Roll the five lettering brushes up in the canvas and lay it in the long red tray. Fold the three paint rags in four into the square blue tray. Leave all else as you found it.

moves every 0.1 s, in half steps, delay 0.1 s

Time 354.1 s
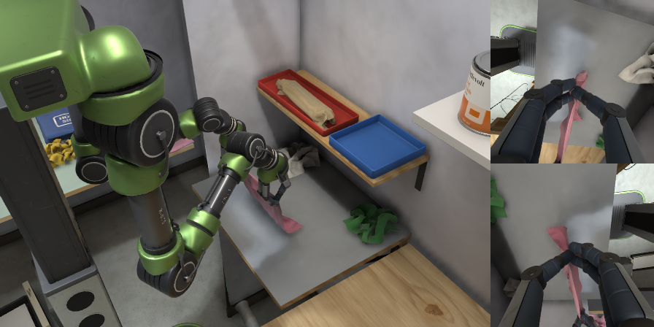C539 R502725491504600502413504450000t500495644i512504647m488504646e442700412 L474728535503600502579496561000t500508644i512496646m488496646e378699507

R485430488501506497500 L487424494
R483430489501506497500 L485424495501498497500
R483430489501508497500 L485424495501498497500
R484430491501508497500 L485424495501498497500
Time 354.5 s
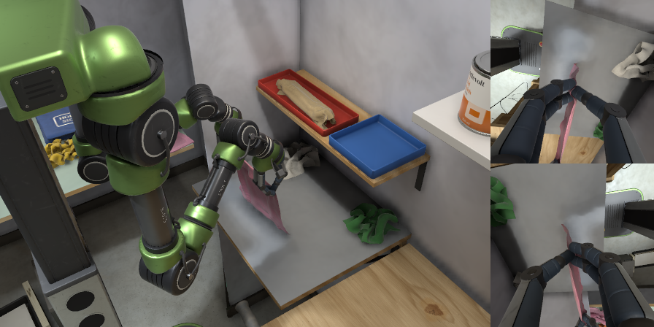C539 R500714489505600503412506453000t500495644i512504647m488504646e443700414 L472716534505600503579494562000t500508644i512496646m488496646e380699507

R486434490501508497500 L487428494501498497500
R488438491503506497500 L487432494501498497500
R489448493 L489444493
R489458493502504499500 L492454494501500497500
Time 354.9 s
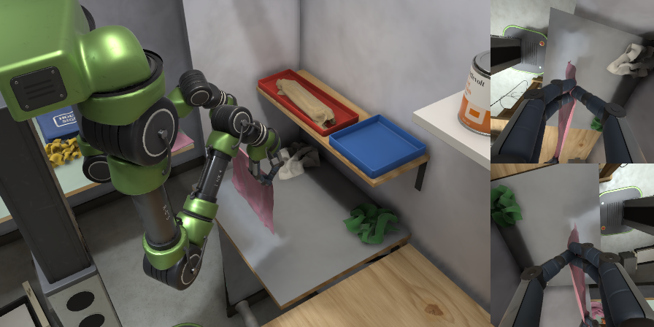C539 R498704488507600504410508457000t500495644i512504647m488504646e445699417 L471705533507600504578492562000t500508644i512496646m488496646e384700508

L494472496
R496486495
hold
hold
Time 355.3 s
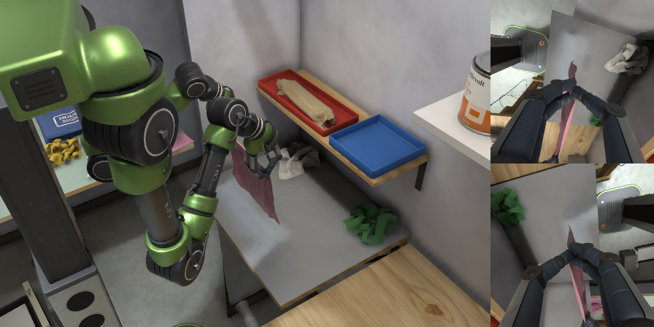C539 R497699488507600505409508458000t500495644i512504647m488504646e445699419 L470700532508600504578491562000t500508644i512496646m488496646e385700508

hold
hold
hold
hold
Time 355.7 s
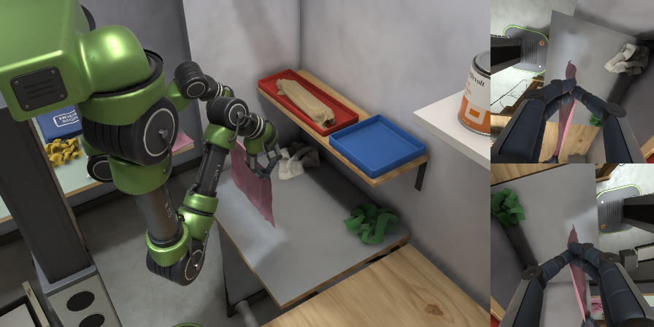C539 R497699488507600504409508458000t500495644i512504647m488504646e445699419 L470700532508600504578491562000t500508644i512496646m488496646e385700508

hold
hold
hold
hold
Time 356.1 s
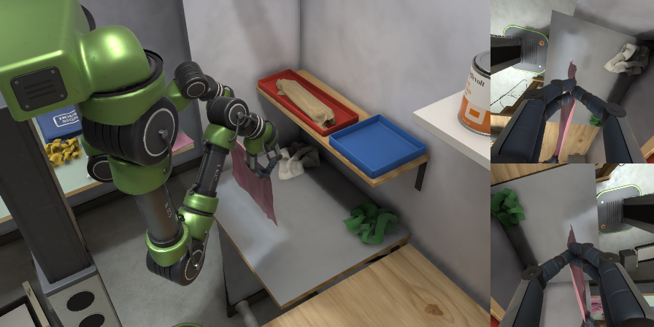C539 R497699488507600504409508458000t500495644i512504647m488504646e445699419 L470700532508600504578491562000t500508644i512496646m488496646e385700508

hold
hold
hold
hold
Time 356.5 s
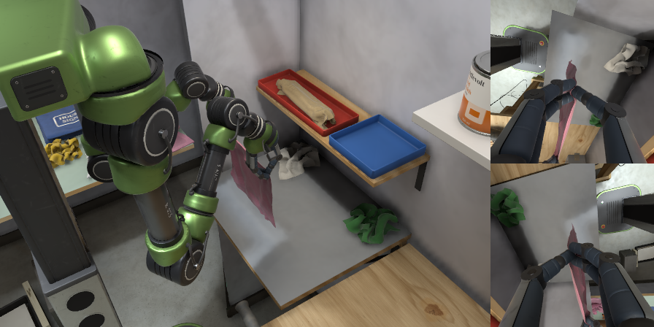C539 R497699488507600504409508458000t500495644i512504647m488504646e445699419 L470700532508600504578491562000t500508644i512496646m488496646e385700508

hold
hold
hold
hold
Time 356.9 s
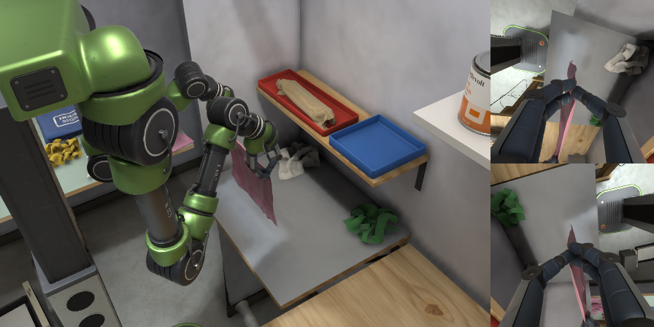C539 R497699488507600504409508458000t500495644i512504647m488504646e445699419 L470700532508600504578491562000t500508644i512496646m488496646e385700508

hold
hold
hold
R492508496 L492506496
R487516494 L487516494
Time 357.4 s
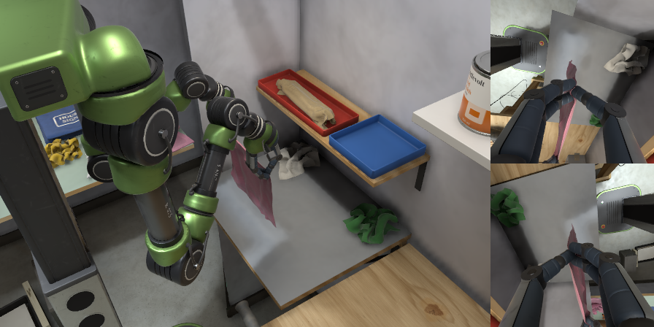C539 R497700488507600504409508458000t500495644i512504647m488504646e445699418 L470700532508600504578491562000t500508644i512496646m488496646e385700508

R480530492 L483528489
R478538491 L481538488500498500500
R485546495 L491544493
R498548501 L504546499
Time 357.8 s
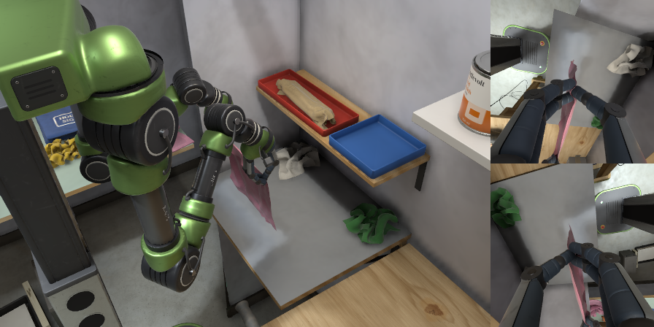C539 R494705487507600504409508458000t500495644i512504647m488504646e442700413 L468706531507600504577491563000t500508644i512496646m488496646e379699507

R512546509 L517544507
R524542515 L528542514
R530540519500498500500 L531538517
R533538520 L532536519501500502500
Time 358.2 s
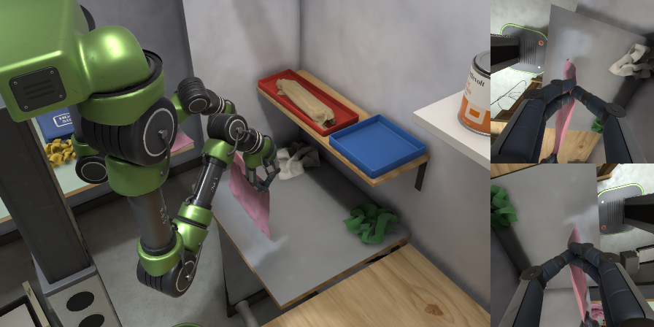C539 R497712489507600504409508458000t500495644i512504647m488504646e442700412 L472713533507600504577492563000t500508644i512496646m488496646e379699507

R533536520 L532534519
R532534519500498500500 L532534519501502502500
R533534520 L534534520
R534534520498496501500 L534534520498502501500
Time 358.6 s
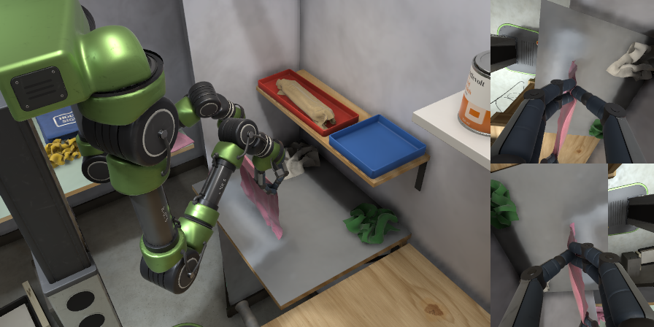C539 R503718492507600504410508457000t500495644i512504647m488504646e443700414 L477719536506600504578493562000t500508644i512496646m488496646e382699508

R534534520 L534534520498502501500
R534534520498496501500 L534534520
R534536520 L533534520499502503500
R534534520501496502500 L533534520
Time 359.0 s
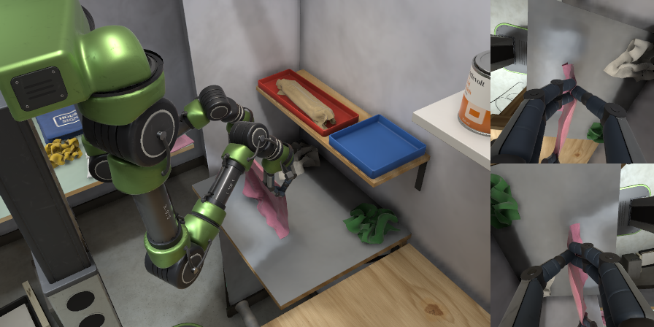C539 R509724495506600503411506455000t500495644i512504647m488504646e446699418 L483724539505600503578494562000t500508644i512496646m488496646e387700508

R534534520 L533534520
R534534520499496503500 L534534520500502500500
R534534520 L534534520500502500500
R534534520 L533534520499502503500
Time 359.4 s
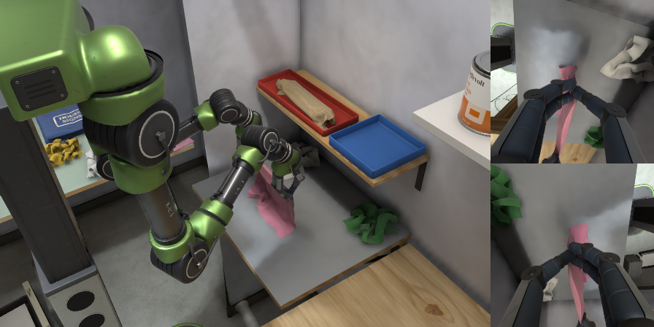C539 R515731499504600502412505453000t500495644i512504647m488504646e449699422 L489731543504600503579495561000t500508644i512496646m488496646e392699510

R532534519498498501500 L532532519
R530530519 L529528517
R524526515500496500500 L524524515
R519518512 L518518510500502500500
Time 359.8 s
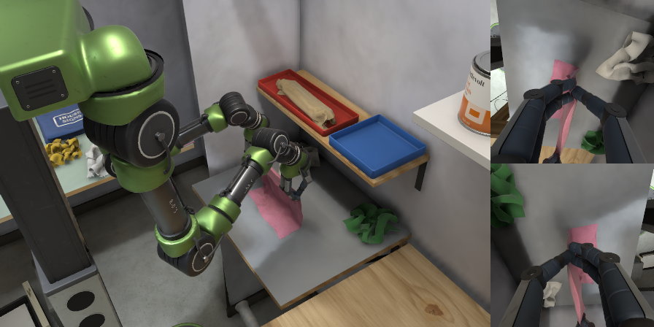C539 R520735502504600501412504453000t500495644i512504646m488504646e451698425 L494735546503600502579497561000t500508644i512496646m488496646e397699511

R511512507500498500500 L511512507
hold
L500500500
R499498498
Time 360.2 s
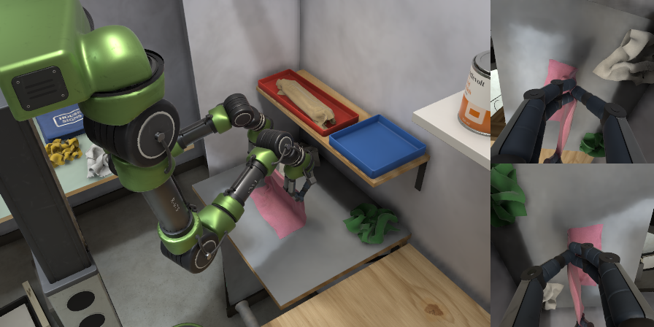C539 R521737503503600501412504452000t500495644i512504646m488504646e452698426 L495737547503600502580497560000t500508644i512496646m488496646e398699512

hold
R499498498
R502502499502500499500 L502502499
R505506502503500497500 L505506502501500497500
R508512506506502494500 L511512507504500494500
R513518508507502489500 L516516509506500492500
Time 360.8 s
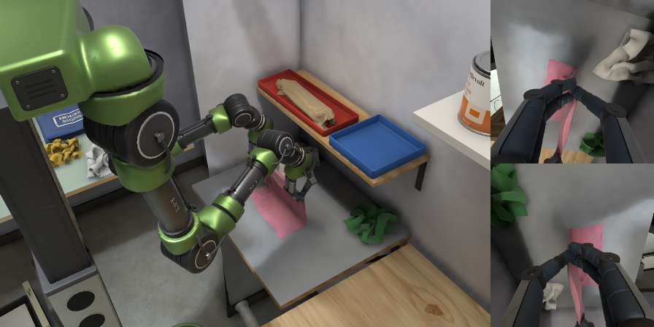C539 R522738504505600503412505452000t500495644i512504646m488504646e452698426 L496738547504600503580495560000t500508644i512496646m488496646e398699512

R513524508509502488500 L518520510505502490500
R508528506509502488500 L523522511505502490500
R497528499507502491500 L520524510505502490500
R487522492 L515526507507502489500
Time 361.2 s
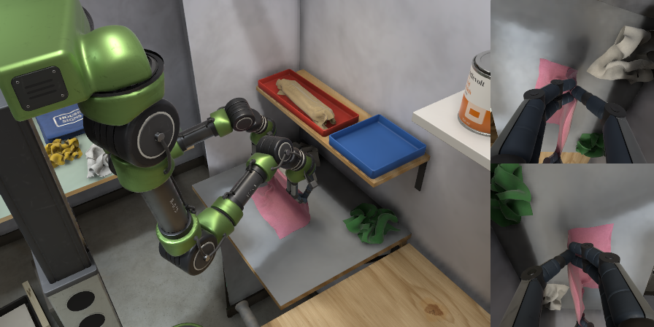C539 R524741505510599506412512453000t500495644i512504647m488504646e451699424 L499741549508600505580490559000t500508644i512496646m488496646e398699512

R478518486501500497500 L503526501
R473516482498500501500 L489522493503502497500
R468516481499500503500 L478518486500502500500
R469516483498500505500 L473516482499504503500
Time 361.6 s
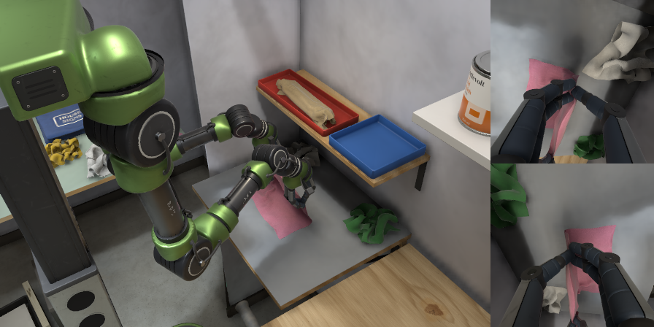C539 R521745503512599507412514454000t500495644i512504647m488504646e448699421 L500745550512599507580486558000t500508644i512496646m488496646e396699511

R471518483498500505500 L471516483497502503500
R473520484498502505500 L471518483498502505500
R473522484498502505500 L471518485496502506500
R473522484496502508500 L471522485496502508500
